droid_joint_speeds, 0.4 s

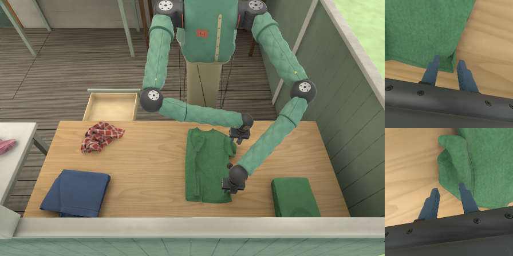R joints 79 10 -108 99 76 -78 95, 619 155 873, -1 -10 -100, -4 -99 10, 37. L joints 81 23 -107 70 92 -65 -135, 921 88 870, -1 -7 -100, 4 100 -7, 33. Torso joints 814. Base. Camera 1387 -121 2116, -57 1 -82, 2 100 1

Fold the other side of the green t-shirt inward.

[-0.09, -0.02, -0.04, -0.09, -0.07, 0.05, -0.03, 0.71, -0.09, -0.06, 0.02, -0.17, -0.01, 0.03, -0.10, 0.70, 0.001, 0.000, 0.000, 0.000]
